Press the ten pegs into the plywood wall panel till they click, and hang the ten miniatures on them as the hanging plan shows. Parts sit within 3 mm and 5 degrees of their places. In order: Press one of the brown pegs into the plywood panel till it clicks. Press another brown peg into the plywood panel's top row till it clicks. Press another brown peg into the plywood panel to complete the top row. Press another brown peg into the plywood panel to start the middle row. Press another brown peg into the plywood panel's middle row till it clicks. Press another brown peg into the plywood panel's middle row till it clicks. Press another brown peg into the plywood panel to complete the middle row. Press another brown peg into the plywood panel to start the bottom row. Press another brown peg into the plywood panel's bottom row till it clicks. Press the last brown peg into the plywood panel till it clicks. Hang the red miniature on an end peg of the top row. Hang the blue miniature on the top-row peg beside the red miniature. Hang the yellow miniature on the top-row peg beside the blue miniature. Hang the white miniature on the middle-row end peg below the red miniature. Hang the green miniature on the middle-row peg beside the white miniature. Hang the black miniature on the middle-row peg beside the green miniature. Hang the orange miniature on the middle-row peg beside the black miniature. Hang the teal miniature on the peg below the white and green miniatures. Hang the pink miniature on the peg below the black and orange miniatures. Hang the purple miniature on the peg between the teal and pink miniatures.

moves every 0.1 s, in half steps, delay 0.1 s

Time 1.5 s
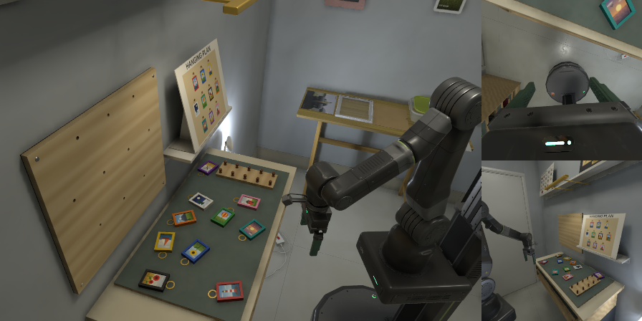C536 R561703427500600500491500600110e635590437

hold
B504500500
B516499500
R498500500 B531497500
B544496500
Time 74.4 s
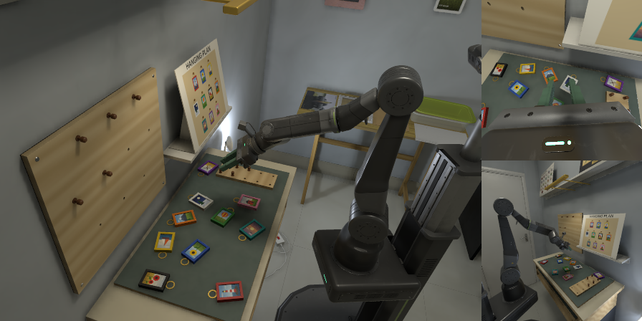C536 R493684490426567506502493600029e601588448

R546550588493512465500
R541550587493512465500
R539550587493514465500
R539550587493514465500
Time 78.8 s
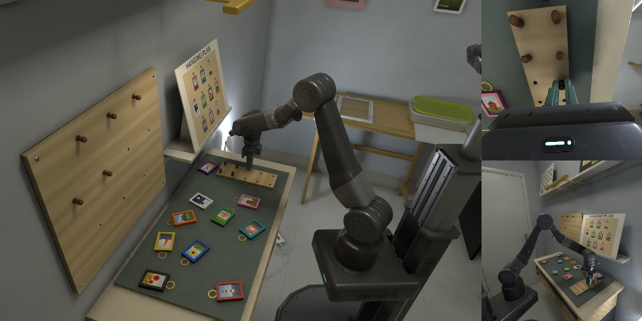C536 R520729549499600500530500595011e561611490

R470432446508492527500
R462432435509490533500
R455436432509490535500
R455438430509490533500
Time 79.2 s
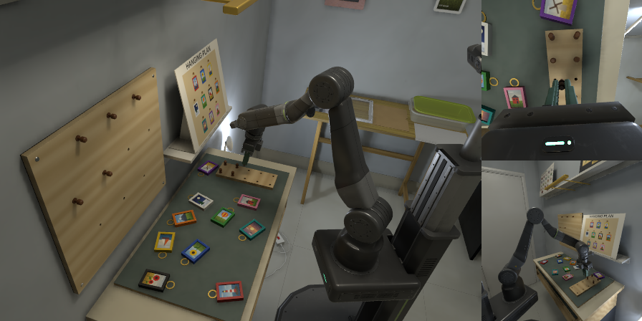C536 R514716538481598506525499597011e570601477

R455440430509490533500
R455442430509490535500
R455444432509492535500
R455444430509492535500
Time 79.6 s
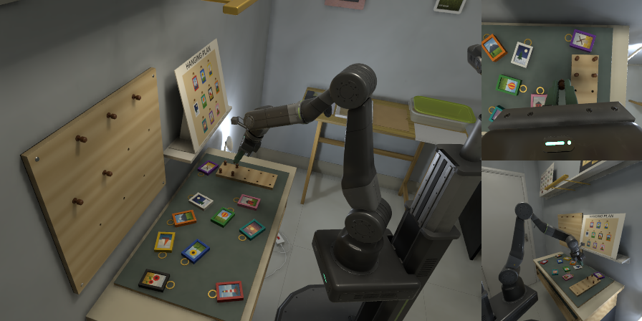C536 R504703524457590510518498598011e581594465

R453444428509492535500
R453442428509494535500
R451442427509494535500
R448442425510494537500
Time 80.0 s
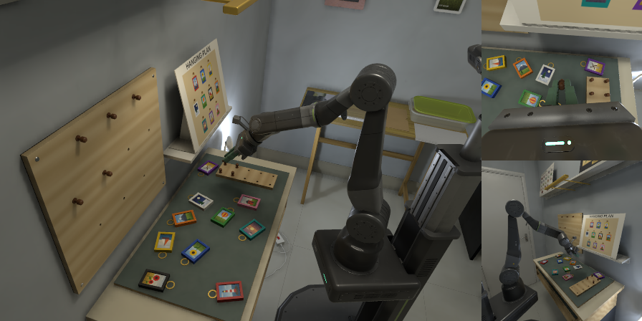C536 R494691509435575514514494599011e590590455

R446442423509496535500
R446440421507496535500
R445440419507496533500
R443440420507498533500
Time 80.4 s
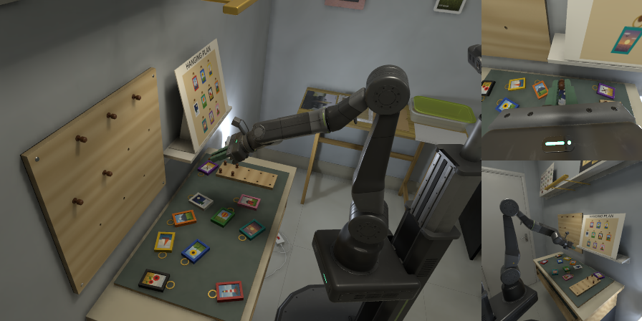C536 R482679493418555516513491599011e595589449

R441440420505500532500
R441440420504502530500
R441440420502502528500
R441440420502504526500
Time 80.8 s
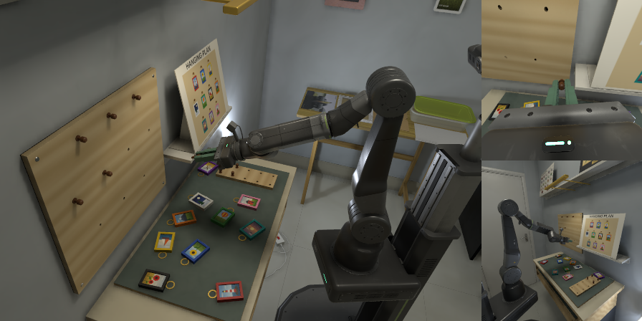C536 R470667477408534518516490598011e595589446

R440442422502504526500
R440442426500506524500
R439444428497506523500
R437446431497508521500
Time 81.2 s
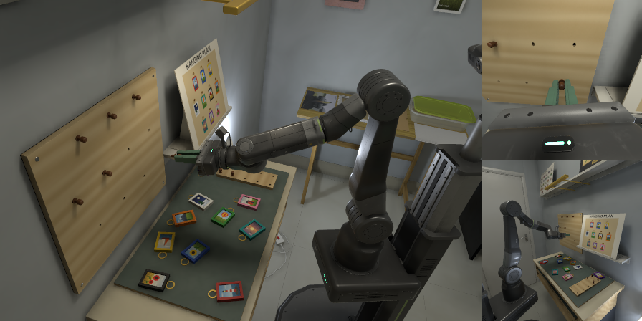C536 R457655460404516522521493597011e589590443

R438454439497508519500
R444462452498506516500
R453472473498506512500
R460482488497506509500
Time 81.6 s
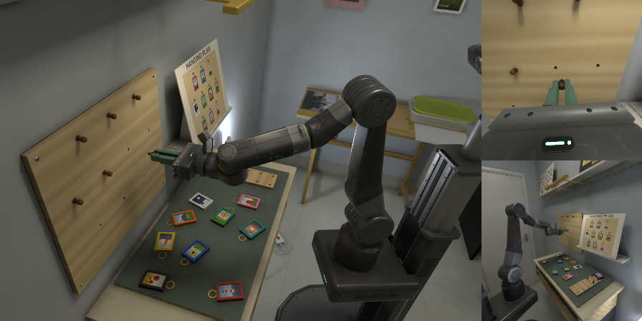C536 R443646447404504528528498596011e579593439

R474492500
R484498504
hold
hold
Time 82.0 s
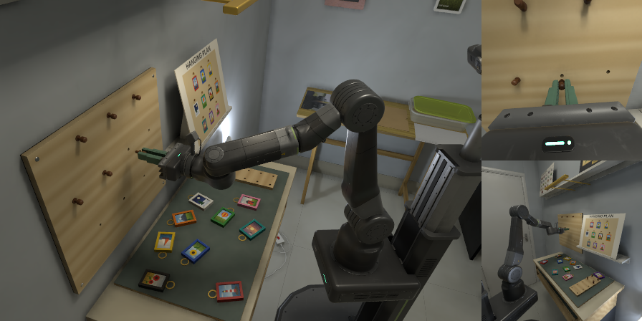C536 R437644446405501530530500595011e573595437

hold
R502498500
R500498500
R489498506500498500500
R477500510502496502500
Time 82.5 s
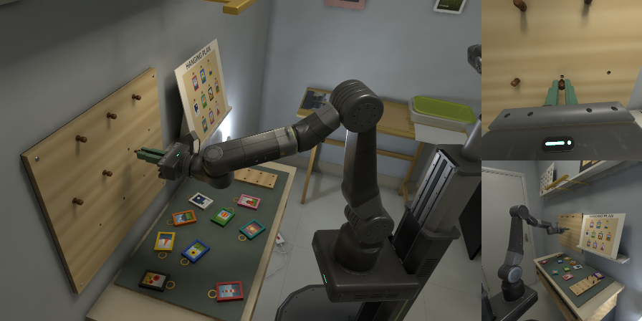C536 R436644446405501530530500595011e573595437

R477500510
R484498504
R486498504
R483500507
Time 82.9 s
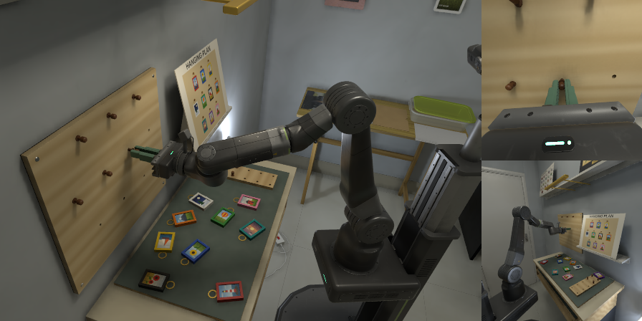C536 R431644448404500529529499596011e569596437

R479500507
R477500508
R475502508
R479502507
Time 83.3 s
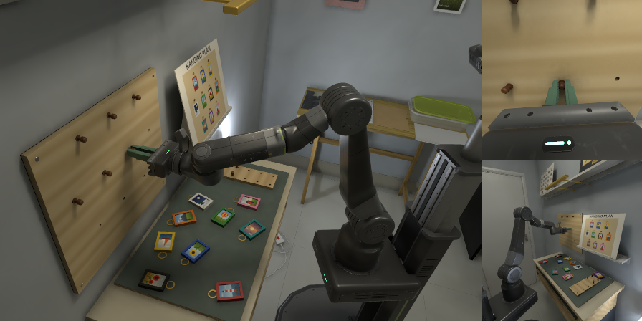C536 R429644449404500529529499596011e567597438

R479502507
R481502507500500500509
R490500503
R500500500
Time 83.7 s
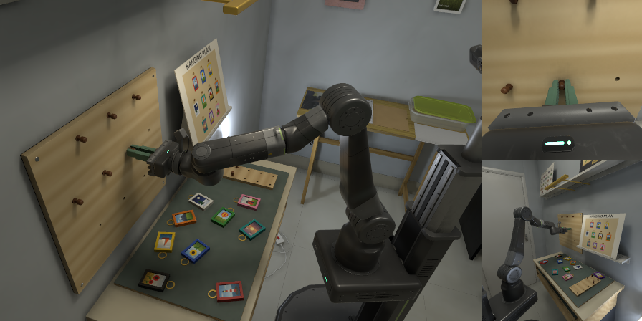C536 R429644449404499529529499596012e566598438

R506498499
R508498499
R508498499
hold
hold
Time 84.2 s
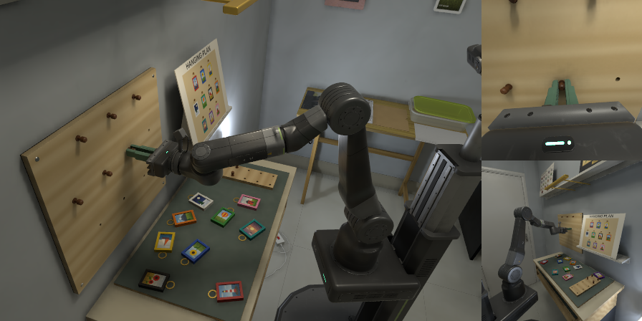C536 R428644449404499529529499596012e567597438

R508498499498500500517
hold
hold
hold
hold
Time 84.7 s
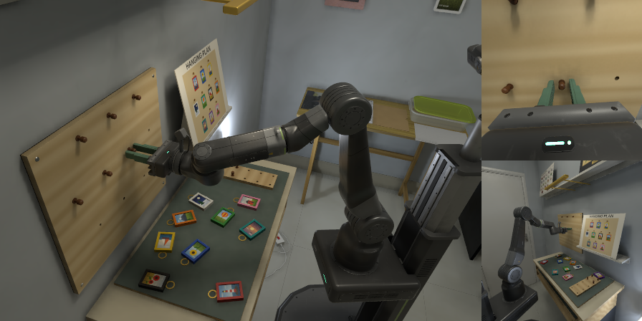C536 R429644449404500529529500596029e567597438

hold
R510498499
R529498492
R551502490501496496500
R568508498503490491500
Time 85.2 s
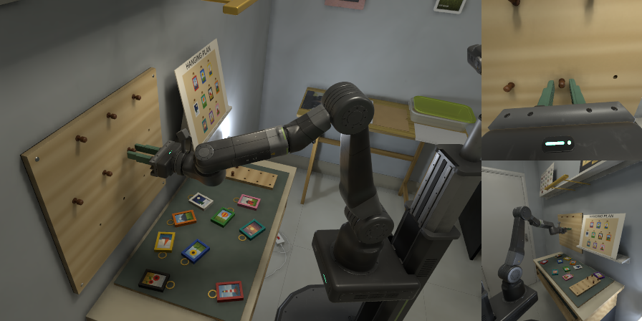C536 R431644448404500529529500596029e569596437

R577520517502488488500
R581536538501486482500
R579550557501486478500
R575554568500488476500
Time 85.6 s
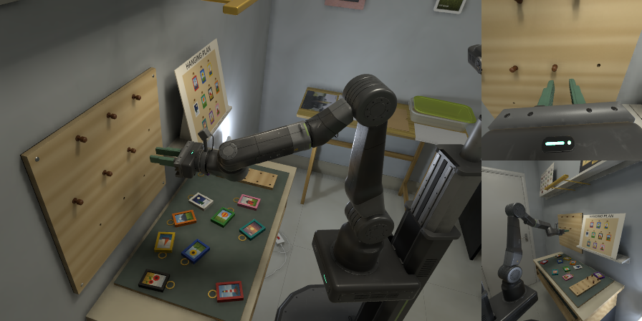C536 R447648451403508521520496598029e583591441

R568558573498492474500
R564560575496494470500
R560560578495494468500
R559562582495496468500
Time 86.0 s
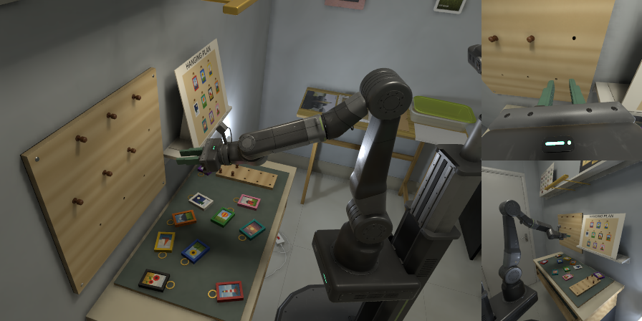C536 R462660466405527513512494599029e593589445

R557564584495498466500
R555566585492500463500
R551566581492502461500
R546562580492504463500
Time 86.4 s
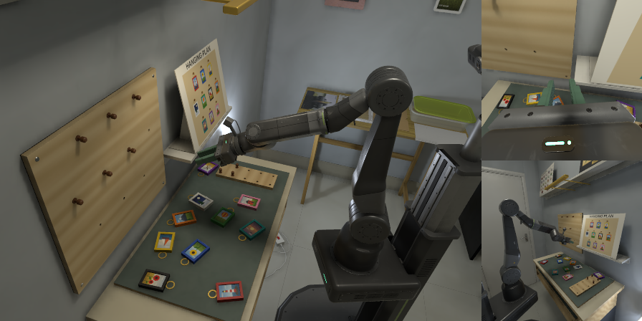C536 R474673483414550509508496600029e594589448

R544560576492504463500
R544558574492506463500
R541556571492506463500
R539554569492508463500
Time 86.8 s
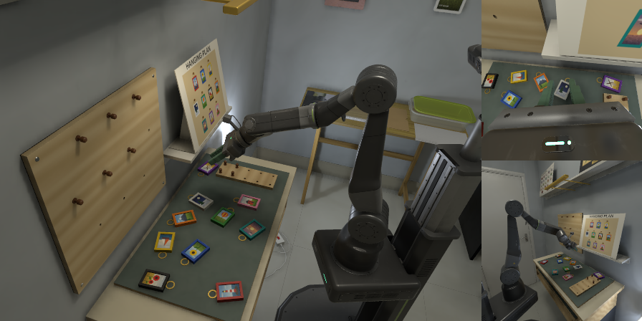C536 R483687500431572507510500599029e588590454

R536554567492508463500
R534554568492508463500
R534556566492510463500
R534556566495510464500
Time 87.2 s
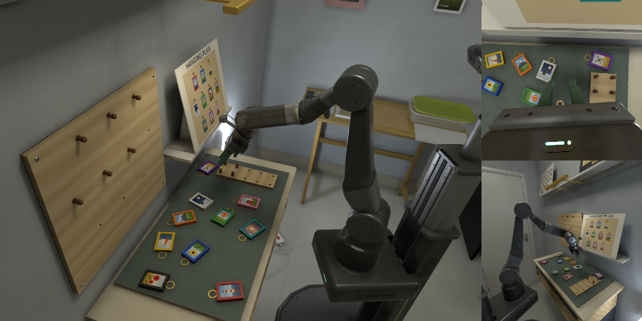C536 R491698515454589505516503599029e578594462

R534558566495510464500
R534560566495512464500
R532562562495510466500
R528558554495510468500
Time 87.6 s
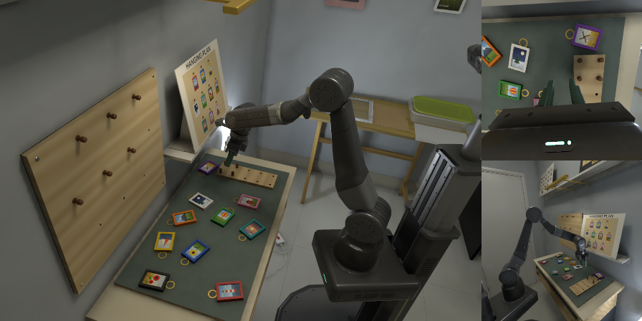C536 R498711529479598503524503597029e566602473

R522552539496508474500
R513546522499504482500
R508534511500502490500
R505522503499500496500
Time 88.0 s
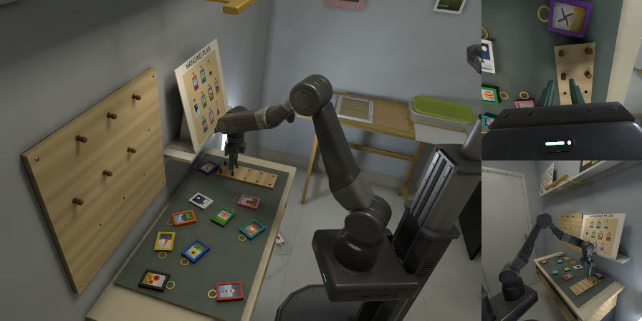C536 R503723538498600500530500595029e556611483

R504510499
R502502498
hold
hold
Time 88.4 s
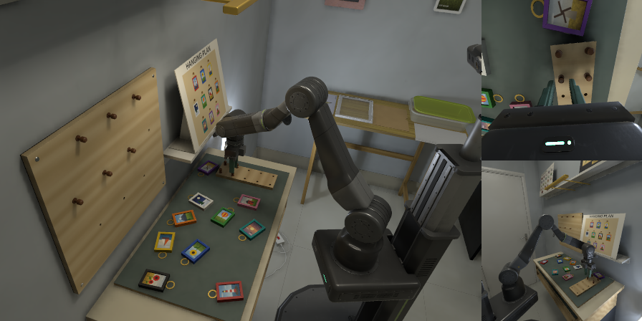C536 R503726539500600500530500595029e554613484

hold
R500520498
R499538496
R501534496
R502516498
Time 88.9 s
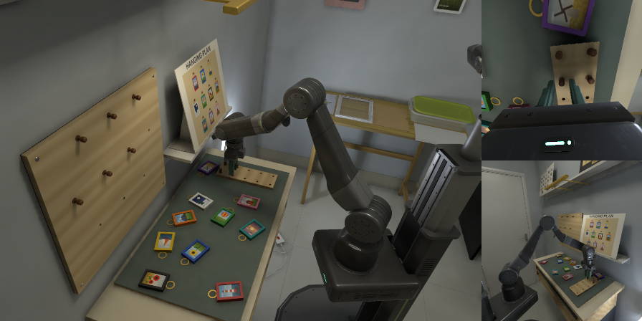C536 R503731539500600500530500595029e552615485

hold
hold
R502498500502500500471
hold
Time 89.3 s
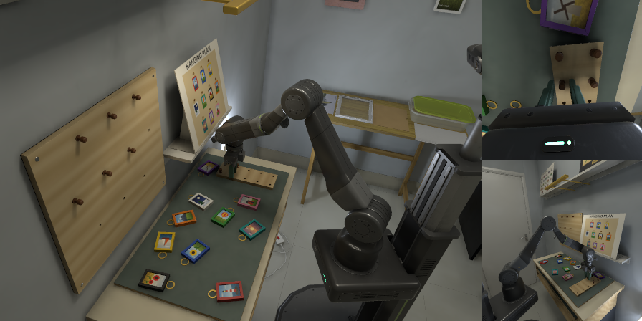C536 R503733539500600500530500595029e551616486

hold
hold
hold
hold
R502480498500500502500
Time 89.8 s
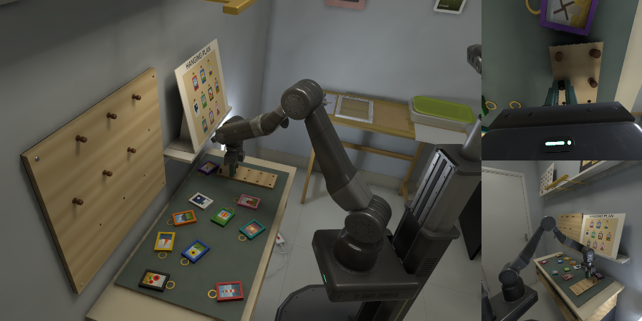C536 R503733539500600500530499595011e551616485

R501460496501500504500
R496442484502498512500
R490434471505498521500
R484428458508496529500
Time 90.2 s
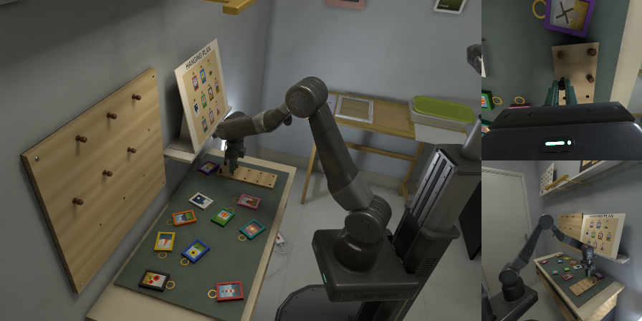C536 R502726538496600501529500596011e555612483

R480424448509494533500
R476426445509492535500
R475428443508492537500
R475432443508494537500
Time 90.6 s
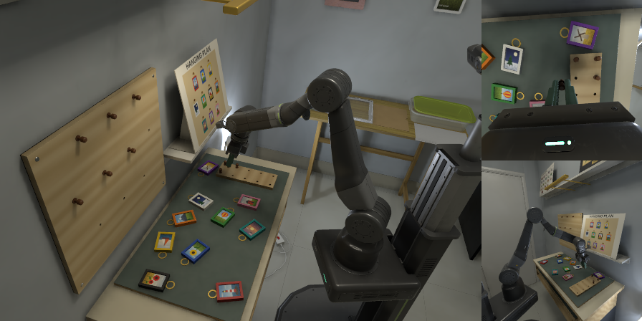C536 R497711528473596507526500597011e568600471

R476434445509494535500
R474434445511494535500
R471436444512496537500
R471436444510496537500
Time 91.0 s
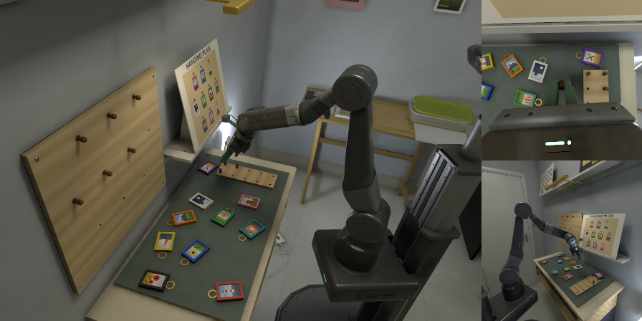C536 R492697516449585512521499598011e581593460

R469436444510496537500
R467434442510496537500
R467436440510496537500
R465434441509498535500
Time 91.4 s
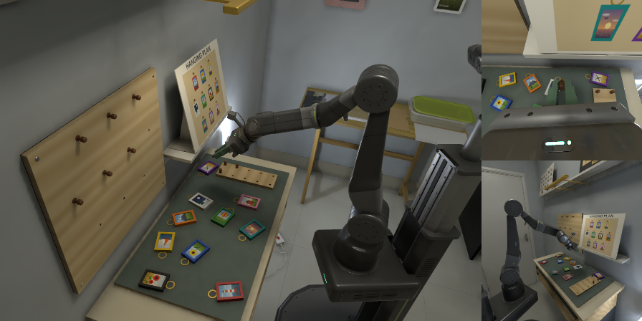C536 R485683504428567516519497598011e591590453

R461432439509498535500
R456430438510498537500
R454430436508500537500
R449426433506502538500
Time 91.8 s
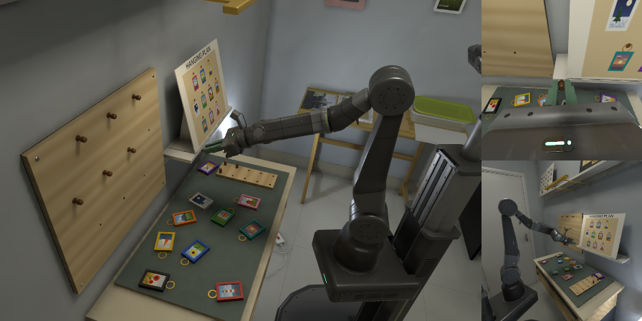C536 R477669492413545519519495598011e597589448

R443422432506502538500
R436424435505504536500
R431428442505506534500
R429442456502508528500
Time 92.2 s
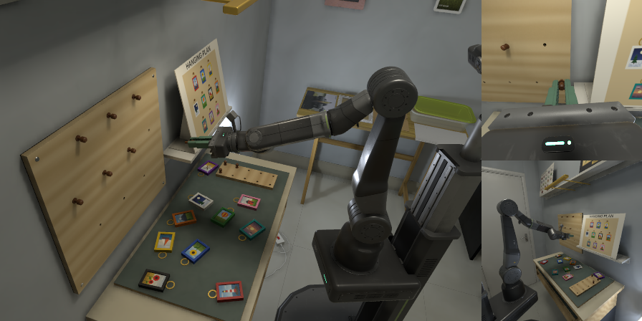C536 R464654478405519523523497597011e595589446

R431456472501508522500
R440474489500506516500
R454486501501504510500
R471494506501504506500
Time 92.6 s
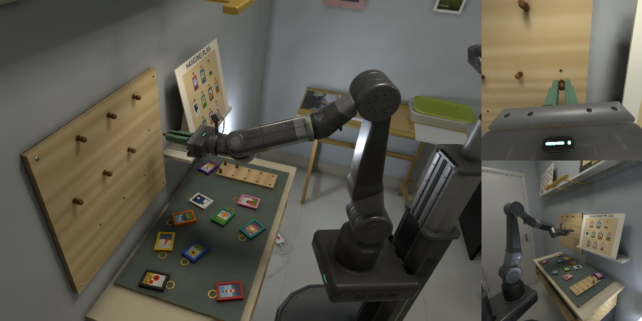C536 R450644472404503529529500596011e584591444

R484496504500502502500
hold
hold
hold
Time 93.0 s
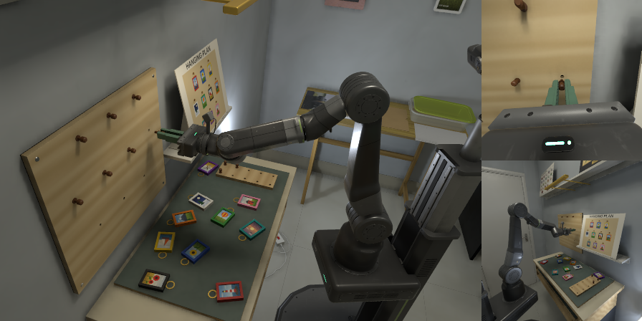C536 R445644473405500530530500595011e579592444

hold
R502500502
hold
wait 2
R489498506
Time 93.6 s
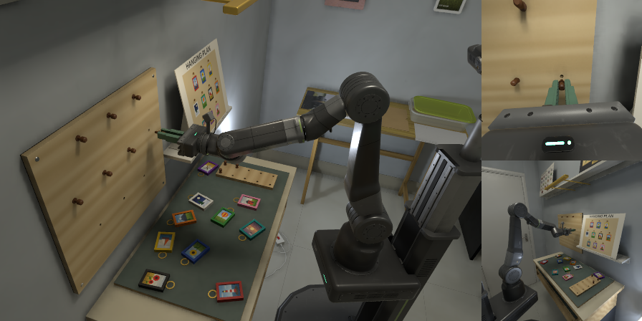C536 R445644473405500530530500595011e579592444

R475498510500500502500
R475500510
R483498507
R486498504
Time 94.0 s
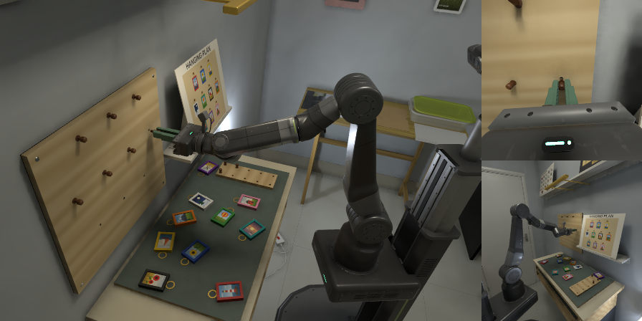C536 R441644475405500530530500595011e576594445

R484500504
R479500509
R477502510
R477502510
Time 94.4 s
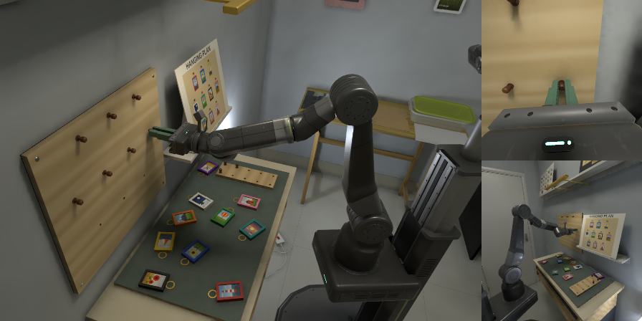C536 R438644475405499530530500595011e573595445

R479502509
hold
R481502507500502500509
R491502505
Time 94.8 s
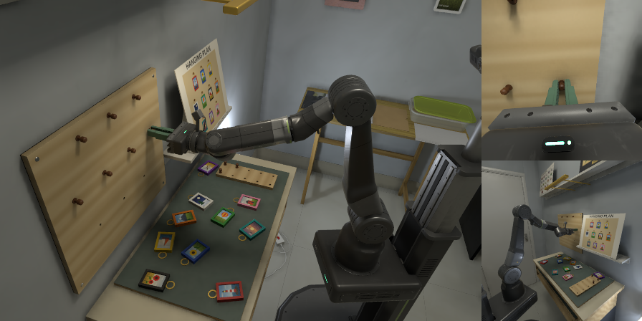C536 R437644476405500530530500595011e571595445

R500500502
R504500501
R506500501
R506498501
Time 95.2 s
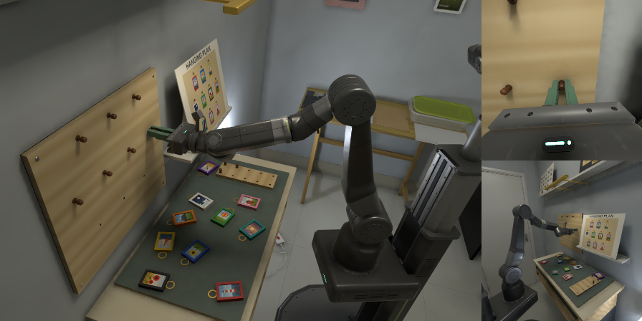C536 R437644476405499531531500595012e572595445

hold
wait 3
R506498499500500500517
hold
hold
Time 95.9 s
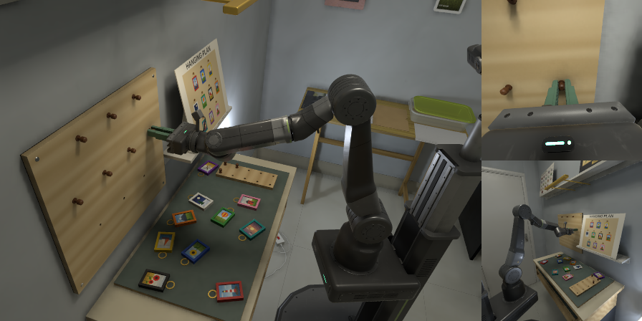C536 R437644476405500530530500595012e573595445

hold
hold
R502500500
R512500496
